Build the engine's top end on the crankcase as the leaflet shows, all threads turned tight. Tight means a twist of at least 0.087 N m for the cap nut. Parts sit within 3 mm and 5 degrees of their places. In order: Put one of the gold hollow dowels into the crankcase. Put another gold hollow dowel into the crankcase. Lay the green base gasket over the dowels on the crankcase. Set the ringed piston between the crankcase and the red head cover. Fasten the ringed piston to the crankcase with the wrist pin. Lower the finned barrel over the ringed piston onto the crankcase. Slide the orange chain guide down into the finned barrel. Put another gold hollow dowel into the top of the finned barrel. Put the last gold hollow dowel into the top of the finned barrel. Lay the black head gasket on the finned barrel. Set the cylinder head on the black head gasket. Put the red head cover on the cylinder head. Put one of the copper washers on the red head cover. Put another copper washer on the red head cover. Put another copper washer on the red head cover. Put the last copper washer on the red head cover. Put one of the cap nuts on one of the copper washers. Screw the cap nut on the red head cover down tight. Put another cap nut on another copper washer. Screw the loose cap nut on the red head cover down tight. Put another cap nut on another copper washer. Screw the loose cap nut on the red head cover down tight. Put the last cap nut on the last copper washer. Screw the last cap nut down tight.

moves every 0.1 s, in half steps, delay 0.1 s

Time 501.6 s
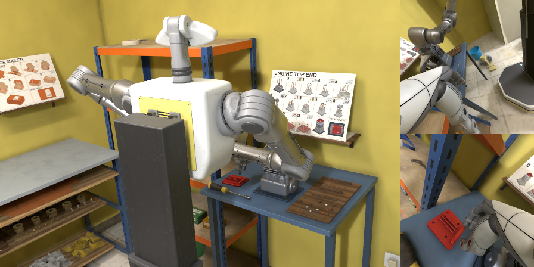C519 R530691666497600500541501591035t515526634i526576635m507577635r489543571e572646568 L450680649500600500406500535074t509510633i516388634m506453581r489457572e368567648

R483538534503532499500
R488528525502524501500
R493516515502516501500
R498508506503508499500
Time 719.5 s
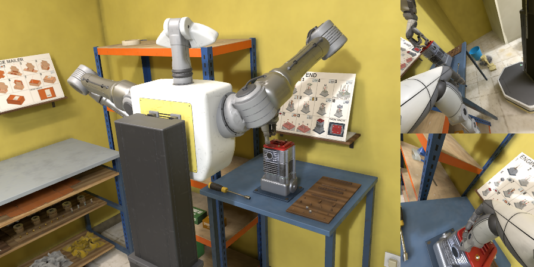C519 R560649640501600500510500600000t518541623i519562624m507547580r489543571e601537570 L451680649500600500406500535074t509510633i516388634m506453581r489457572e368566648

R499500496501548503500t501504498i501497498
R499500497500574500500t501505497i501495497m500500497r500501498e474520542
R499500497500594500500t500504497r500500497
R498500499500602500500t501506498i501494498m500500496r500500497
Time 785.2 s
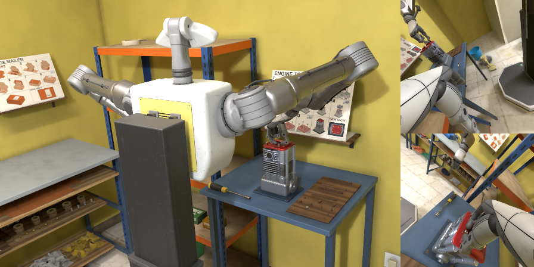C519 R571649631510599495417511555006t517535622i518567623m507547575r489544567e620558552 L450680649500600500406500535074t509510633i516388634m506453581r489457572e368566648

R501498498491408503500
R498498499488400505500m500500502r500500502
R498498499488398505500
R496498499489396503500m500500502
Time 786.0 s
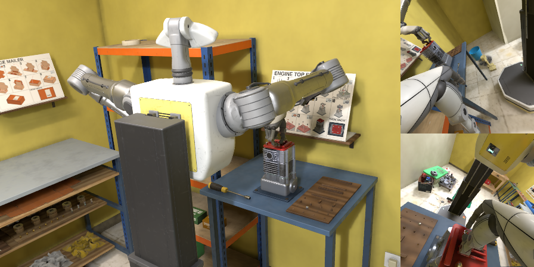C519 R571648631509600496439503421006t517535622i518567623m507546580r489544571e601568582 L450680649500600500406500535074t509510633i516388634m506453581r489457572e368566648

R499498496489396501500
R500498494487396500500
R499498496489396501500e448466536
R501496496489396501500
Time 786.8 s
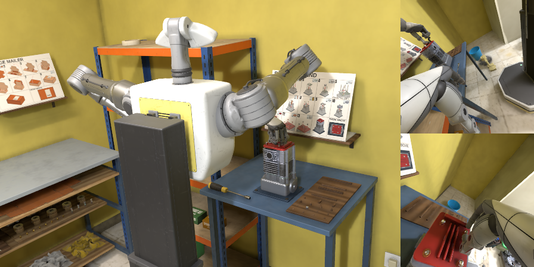C519 R571648631510599496579490440006t517535622i518567623m507546580r489544571e586553591 L450680649500600500406500535074t509510633i516388634m506453581r489457572e368566648

R502496494489396503500
R501496496491398503500e511448474
R501496496491396503500
R501498496490398505500
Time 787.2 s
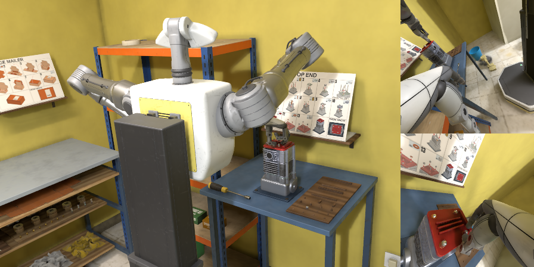C519 R571649631511599496598490515006t517535622i518567623m507546580r489544571e589543585 L450680649500600500406500535074t509510633i516388634m506453581r489457572e368566648

R503498497490398505500
R503498497492396506500e546464437
R502498494492398506500t500501500
R500498494492410506500t501505500i501496501
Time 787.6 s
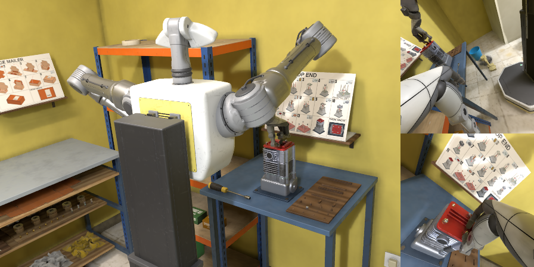C519 R571649631511599496558497581006t517535622i518567623m507546580r489544571e598535572 L451680649500600500406500535074t509510633i516388634m506453581r489457572e368566648

R501496496494430504500
R501496498497458503500t501505500i501495500
Rt501505500i500494500
R501500498503518503500t501505500i500494500
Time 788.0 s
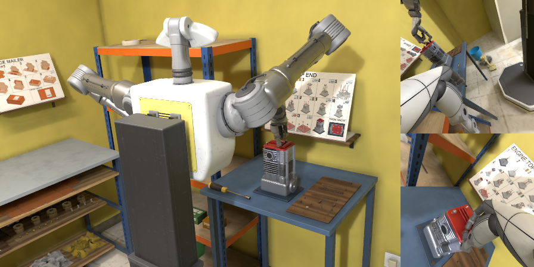C519 R571649631511599496518502598000t518540623i519563624m507547580r489544571e602532566 L451680649500600500406500535074t509510633i516388634m506453581r489457572e368566648

R501500496506548500500t501502500i500499500e489516526
R499500496507574498500t501505498i501497498m500500499
R499500497509592497500t501506497i501496496m500500497r500500498
R499500497510600495500t501507497i501493497r500500497e452532569
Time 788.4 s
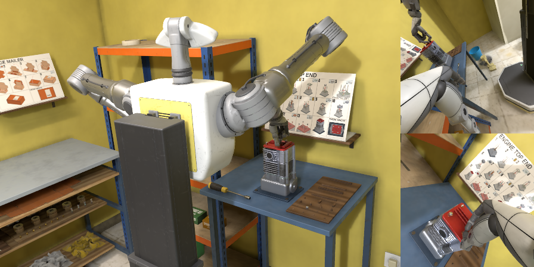C519 R571648630509599496557498582000t518541623i519561624m507547580r489544571e598537574 L450680649500600500406500535074t509510633i516388634m506453581r489457572e368566648

R499500497511604493500t501508497m500500496r500500497
R499500497511604493500t501509497i501492497m500500496r500500497
R499502497510604495500t501510496i501492496r500500497
R501502498512604495500t501511496i502491495m500500497r500500497
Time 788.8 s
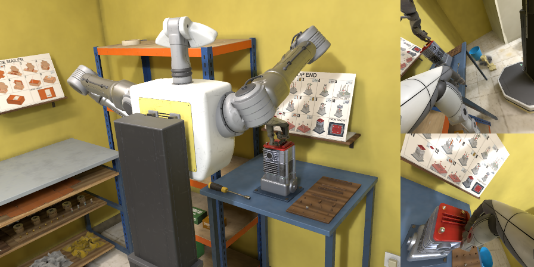C519 R571648630510599496598491519000t518541623i519561624m507547575r489544567e589545586 L450680649500600500406500535074t509510633i516388634m506453581r489457572e368566648

R501502498512604495500t501512496i502490495m500500497r500501497
R500502500510602495500t501512495i502489494m500500497
R500502500510602495500t501513495i502488494m500501497r500501498
R501502498512604495500t501514494i502487493r500501498e498546512
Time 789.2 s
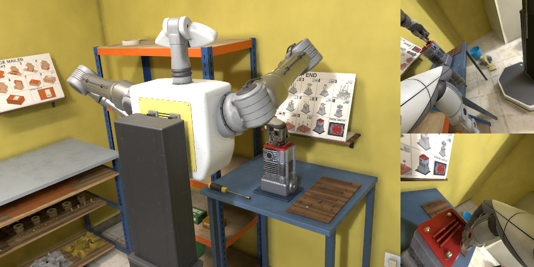C519 R571648631511599496582489444000t518542623i519561625m507547572r489545564e587557591 L450680649500600500406500535074t509510633i516388634m506453581r489457572e368566648

R503502499512604495500t502514494m500501498r500501498
R503502499512604495500t502514494m500501498r500501498
R503502499512604495500t502514494i503487493r500501498
R503502499512602495500t502514494
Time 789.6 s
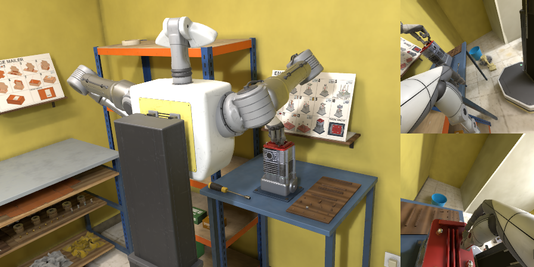C519 R570648631511599496518494402000t518541623i519561624m507548569r489546561e591565590 L450680649500600500406500535074t509510633i516388634m506453581r489457572e368566648

R503502499512602495500t501514494m500500499
R505502497512604495500t501514494
R505500497511604497500t501514494
R505500497511604497500t502514494
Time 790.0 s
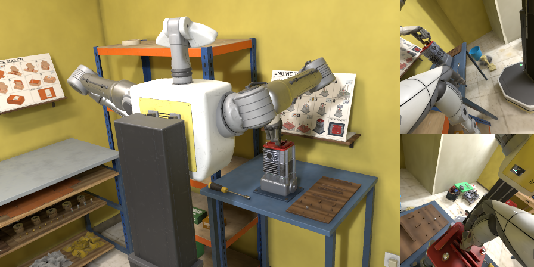C519 R571648631511599496444503417000t518541623i521561624m507548568r489546560e603570580 L450680649500600500406500535074t509510633i516388634m506453581r489457572e368566648

R506500496511604497500t502514493e561500427
R506500496512604495500t502514494
R504500495512604495500t502514494
R504500495511604497500
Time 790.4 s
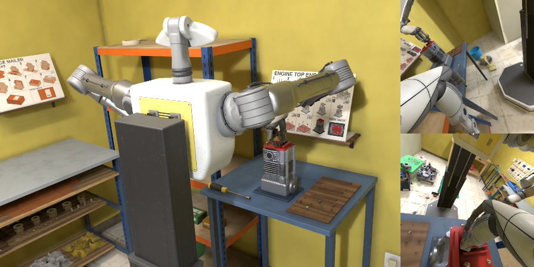C519 R571648631512599495402510481000t518541624i521561624m507548568r489546560e615568564 L450680649500600500406500535074t509510633i516388634m506453581r489457572e368566648

R504500493513604498500
R504500493511590497500
R502500494509572499500t502513494i500490495e506452468
R502500494506548500500t501505498i500495498
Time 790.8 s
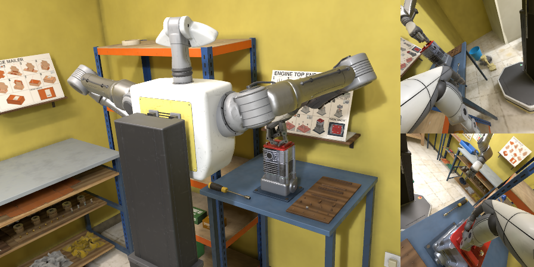C519 R571648631511599495414512549000t518541624i521561624m507548568r489546560e620559552 L450680649500600500406500535074t509510633i516388634m506453581r489457572e368566648

R502500494504526501500t500499500i501500500
R501500496502512501500i501500500
Rt500498500i501501500
Ri500502500
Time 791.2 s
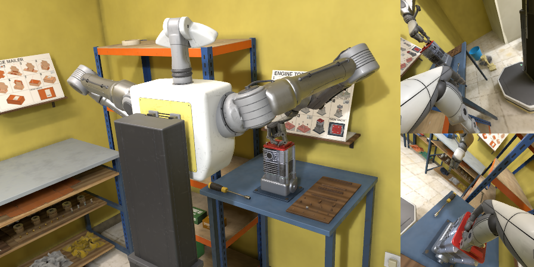C519 R571648631510599496425511565000t518540624i521561624m507548568r489546560e620555551 L450680649500600500406500535074t509510633i516388634m506453581r489457572e368566648

Rt500497500i500503500
Rt499494500i499507500m500499503r500499502
R499498496500498500500t499495499i498506500m500499506r500499505
R499498496497480501500t500497499i498503500m500499506r500497507
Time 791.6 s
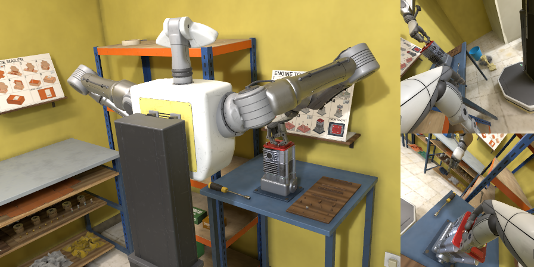C519 R572649631510599496424511565004t517536623i520566624m507548569r489546561e620555551 L451680649500600500406500535074t509510633i516388634m506453581r489457572e368566648

R501500498495456503500i499499500m499500507r500498507
R500500500492430504500m499500506r500499506
R500498500491410503500m499500505
R498498499489400503500i499500500
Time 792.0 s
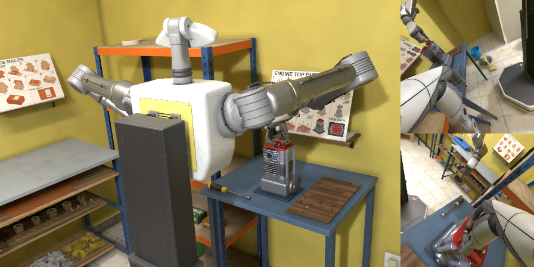C519 R572649631510599496405511529006t517535622i519567624m507547578r489544570e619566557 L451680649500600500406500535074t509510633i516388634m506453581r489457572e368566648

R496498499488398505500m500500502r500500501
R496496499488396505500
R497496497489396503500
R499498496489398501500i500499500
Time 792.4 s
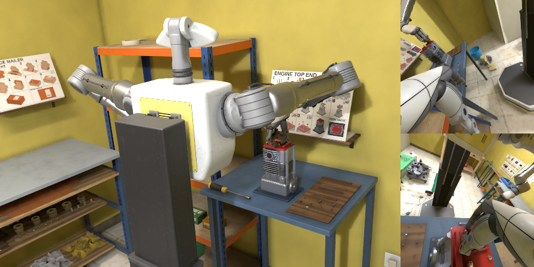C519 R571648631509600496412506452006t517535622i518567624m507547580r489544571e608571574 L450680649500600500406500535074t509510633i516388634m506453581r489457572e368566648

R499498496487396500500
R499498497487396500500e430484568
R499498497489396501500
R499498496489396501500
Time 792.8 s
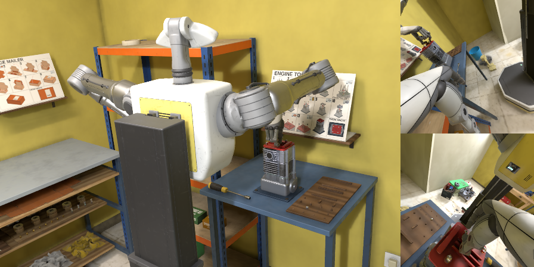C519 R571648631509600496472499404006t517535622i518567624m507547580r489544571e596568587 L450680649500600500406500535074t509510633i516388634m506453581r489457572e368566648

R499498496490396499500e448462536
R499496496490396499500e446440531
R499496496489396501500
R502496494489396503500
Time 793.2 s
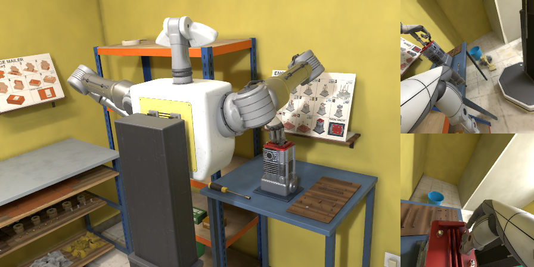C519 R571648631510599496548492413006t517535622i518567624m507547580r489544571e587557592 L450680649500600500406500535074t509510633i516388634m506453581r489457572e368566648

R504498495491396503500
R503498497491396501500e490450492
R501498496491396503500e504454482
R501496496491398503500
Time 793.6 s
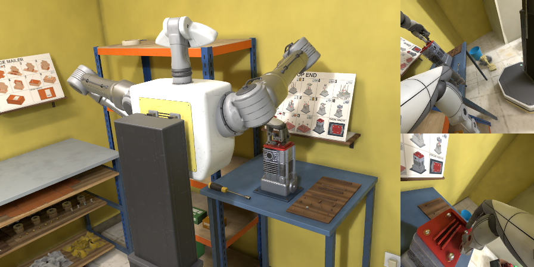C519 R571649631510599496596489474006t517535622i518567624m507547580r489544571e586547589 L451680649500600500406500535074t509510633i516388634m506453581r489457572e368566648

R501496496491398503500
R501496496491396503500
R501498496490396505500
R501498496492398506500
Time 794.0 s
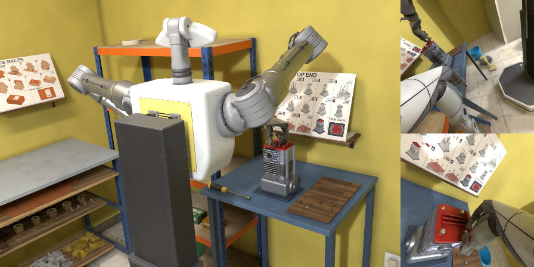C519 R571649631511599495586493551006t517535622i518567624m507547580r489544571e593539580 L450680649500600500406500535074t509510633i516388634m506453581r489457572e368566648

R503498497492398506500t500501500i500499500
R501498496492408506500t501505500i501496500
R502498494494426506500i501495500e526478454
R501498496496456505500t501505500i501495500
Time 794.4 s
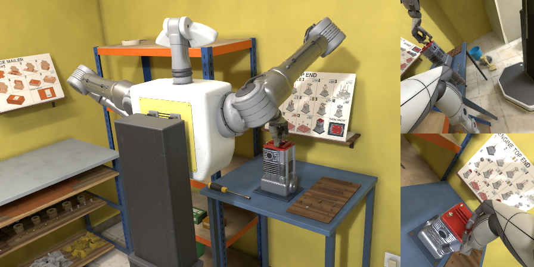C519 R571649631511599495531501595003t517537623i519564624m507547580r489544571e601533568 L451680649500600500406500535074t509510633i516388634m506453581r489457572e368566648

R501496498499482502500t501505500i500495500
R499498497t501505500i499500500
Rt500502500
Rt501504498i501495497m500500499
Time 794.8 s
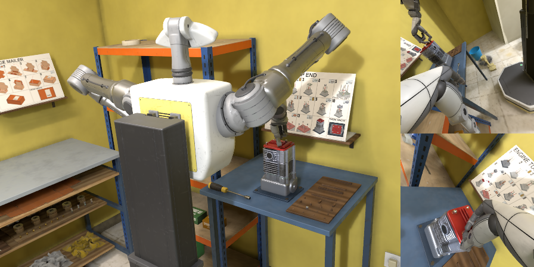C519 R571649631511599496518502598000t518541623i519562625m507547580r489544571e602532566 L450680649500600500406500535074t509510633i516388634m506453581r489457572e368566648

Rt501508496i502490495m500500497r500500497
Rt501512495i503486494
Rt501512495i502487494m500500496r500500497
Rt501513494i502488494m500500497r500500497
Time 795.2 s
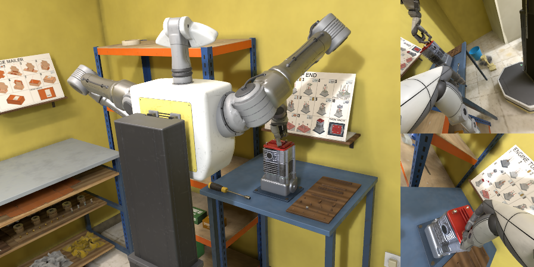C519 R572648631511599496518502598000t518541623i520561624m507547577r489544569e602532566 L451680649500600500406500535074t509510633i516388634m506453581r489457572e368566648

Rt501513494m500500497r500500497
Rt501513494m500500497r500500497
Rt501513494m500500497r500501497
Rt501513494m500500497r500501497
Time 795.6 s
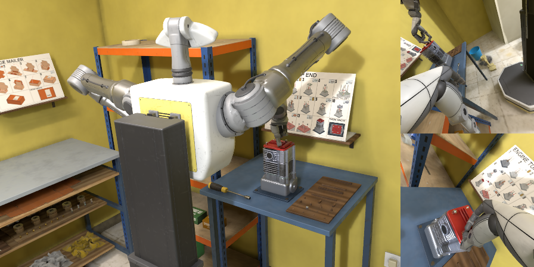C519 R572648631511599496518502598000t518541623i520561624m507547573r489544565e602532566 L451680649500600500406500535074t509510633i516388634m506453581r489457572e368566648

Rt501513494m500500497r500501497
Rt501513494m500500497r500501497
Rt501513494m500501497
hold
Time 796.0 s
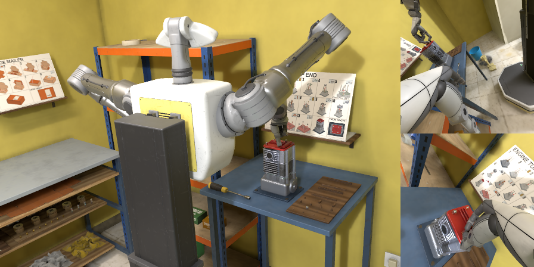C519 R572648631511599496518502598000t518541623i520561624m507547570r489545561e602532566 L451680649500600500406500535074t509510633i516388634m506453581r489457572e368566648

Rt501513494r500501499
hold
hold
hold
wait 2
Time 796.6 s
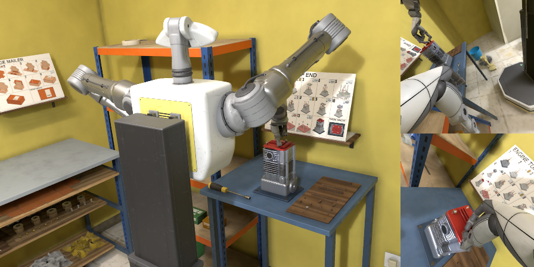C519 R572648631511599496518502598000t518541623i520561624m507548568r489546560e602532566 L450680649500600500406500535074t509510633i516388634m506453581r489457572e368566648

hold
hold
hold
hold
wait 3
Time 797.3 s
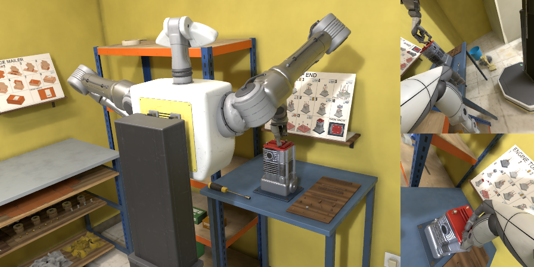C519 R572648631511599496518502598000t518541623i520561624m507548568r489546560e602532566 L450680649500600500406500535074t509510633i516388634m506453581r489457572e368566648

hold
hold
hold
hold
hold
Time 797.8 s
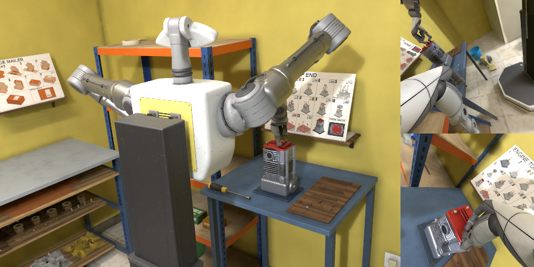C519 R572648631511599496518502598000t518541623i520561624m507548568r489546560e602532566 L450680649500600500406500535074t509510633i516388634m506453581r489457572e368566648

hold
hold
Rt502513494i501489495
hold
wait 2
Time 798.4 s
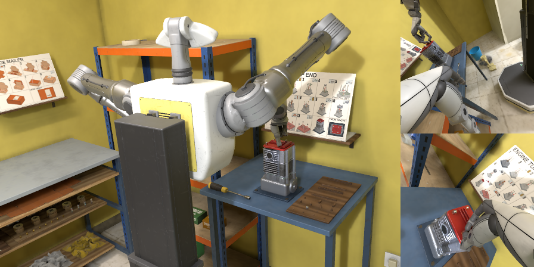C519 R571648631511599496518502598000t518541623i519561624m507548568r489546560e602532566 L450680649500600500406500535074t509510633i516388634m506453581r489457572e368566648

hold
hold
hold
hold
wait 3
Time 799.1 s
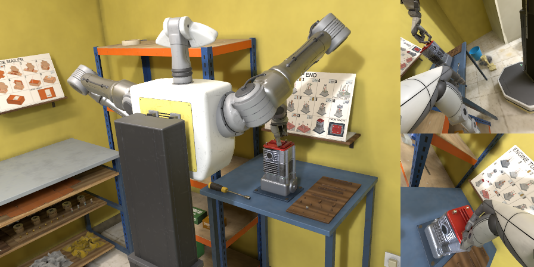C519 R571648631511599496518502598000t518541623i519561624m507548568r489546560e602532566 L450680649500600500406500535074t509510633i516388634m506453581r489457572e368566648

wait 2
Rt502514494
hold
Rt502514494
Rt502514494
Rt502514494
Rt502514493
Rt501514493
Rt501514493
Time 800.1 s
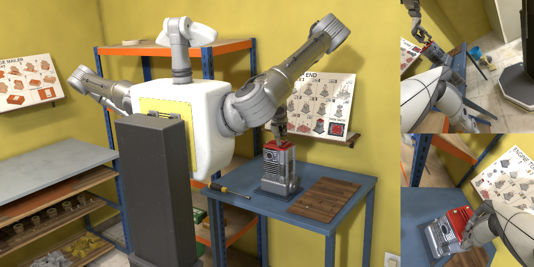C519 R571648631511599496518502598000t518541623i519561624m507548568r489546560e602532566 L450680649500600500406500535074t509510633i516388634m506453581r489457572e368566648

Rt501514493
Rt501514493
Rt501514493
Rt501514493
Rt501514493
Rt501514493
Rt501514493
Rt501514493
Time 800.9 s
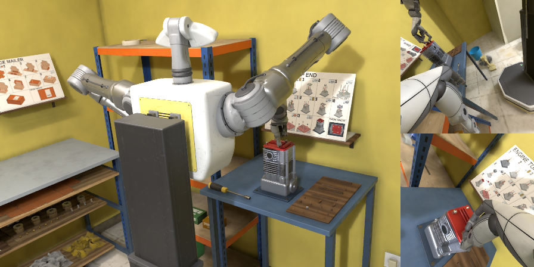C519 R571648631511599496518502598000t518541623i519561624m507548568r489546560e602532566 L450680649500600500406500535074t509510633i516388634m506453581r489457572e368566648

Rt501514493
Rt501514493
Rt501514493
Rt501514493
Rt501514493
Rt501514493
Rt501514493
Rt501514493
Rt501514493
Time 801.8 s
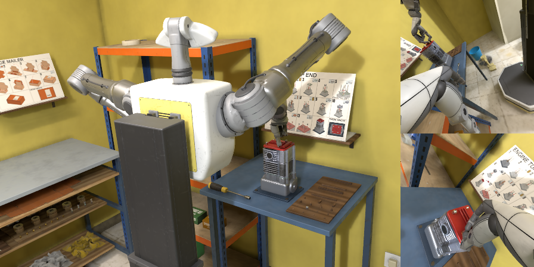C519 R571648631511599496518502598000t518541623i519561624m507548568r489546560e602532566 L450680649500600500406500535074t509510633i516388634m506453581r489457572e368566648

Rt501514493
Rt501514493
Rt501514493
Rt501514493
Rt501514493i502490495
Rt501514493
Rt501514493
Rt501514493
Rt501514493
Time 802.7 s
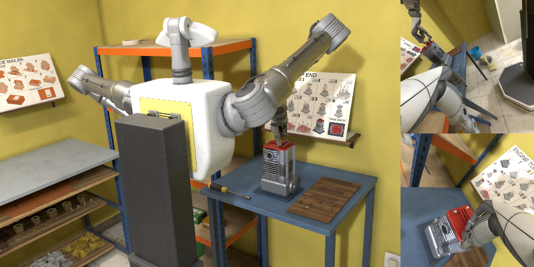C519 R571648631511599496518502598000t518541623i519561624m507548568r489546560e602532566 L450680649500600500406500535074t509510633i516388634m506453581r489457572e368566648

Rt501514493
Rt501514493
Rt501517492i502487494
R501502496t502523488i504481490r500500501
Rt502524487i504480489
Rt502524487
R501504496502508501500t502524486i504479488
R501504496504540499500t502524486r500500499
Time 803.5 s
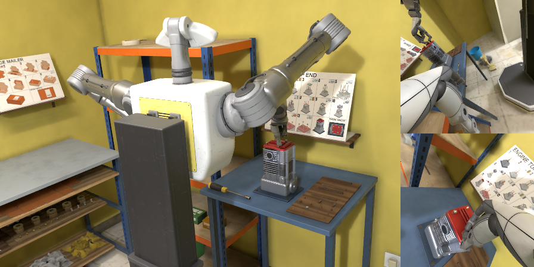C519 R571648631511599496518502598000t518541623i519561624m507548568r489546561e602532566 L450680649500600500406500535074t509510633i516388634m506453581r489457572e368566648

R499504496507572498500t502525487e479528546
R499504497508584496500t502525487
R499504497508586496500t502525487
R499504497509586497500t502525487
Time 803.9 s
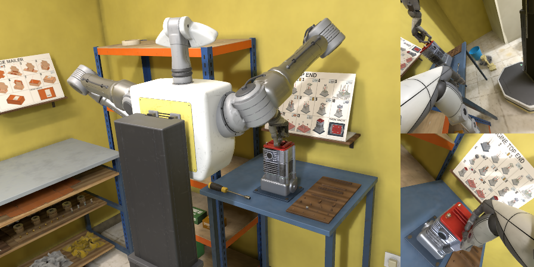C519 R571648630510599496565496576000t518541623i520561624m507548568r489546560e597538576 L450680649500600500406500535074t509510633i516388634m506453581r489457572e368566648

R499504497509586497500t502524487
R499504497508586496500t502524487e460538552
R501504498508586496500t502524487
R501504498510586495500t502524487
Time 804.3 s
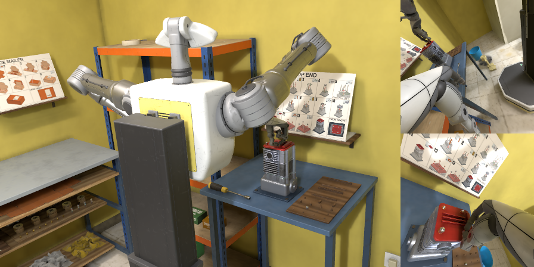C519 R571649630510599496597491521000t518541622i520561625m507548568r489546560e590545586 L450680649500600500406500535074t509510633i516388634m506453581r489457572e368566648

R501504498510586495500t502524487
R501502498509586497500t502524488
R501502498509586497500t502524488
R501502498509586497500t502524488
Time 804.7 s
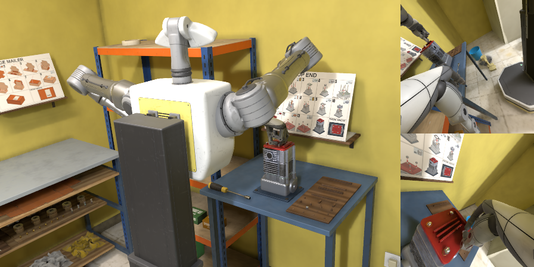C519 R570649630511599496589488457000t518541622i520561625m507548568r489546560e587554591 L450680649500600500406500535074t509510633i516388634m506453581r489457572e368566648

R503502499509586497500t502524488
R503504499509586497500t502523488e495526509
R503502499509582497500t502523488
R503502499509574497500t502524488e509522497
